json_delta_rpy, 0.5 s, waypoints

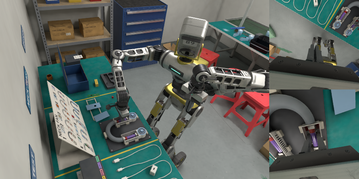R 470 -71 25, 0 0 -100, -24 -97 0, 20. L 328 259 332, 0 0 -100, 0 -100 0, 4. Base. Camera 980 554 983, -53 -55 -65, -76 64 8

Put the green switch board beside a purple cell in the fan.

{"right": {"position": {"x": -0.4, "y": -0.1, "z": 14.9}, "rotation": {"roll": 0.0, "pitch": -0.1, "yaw": 0.0}}, "left": {"position": {"x": -0.2, "y": -0.1, "z": 0.4}, "grip": 0.06}, "base": {"forward": -0.1, "left": -0.1, "turn_left": 0.0}}
